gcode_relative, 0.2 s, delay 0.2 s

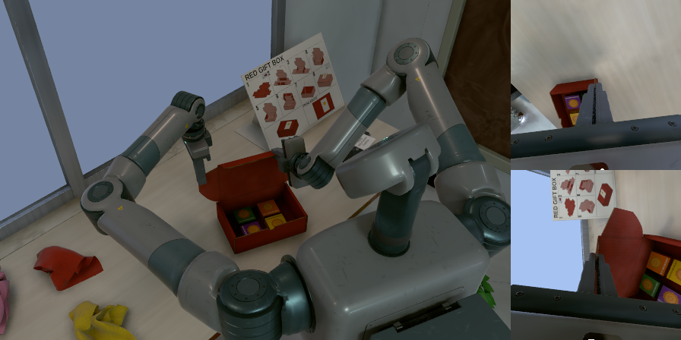R 652 -70 242, 87 0 -49, -49 0 -87, 4. L 689 149 187, -1 -6 -100, 100 -1 -1, 2. Base. Camera -373 413 1233, 68 -28 -68, -38 -93 0

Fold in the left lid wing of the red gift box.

T1 G91 G1 X4.7 Y-36.7 Z2.9 A0.3 B10.9 C-0.1 S39.9
T2 G91 G1 X-0.3 Y-0.4 Z0.3 A0.0 B0.0 C0.0 S0.5
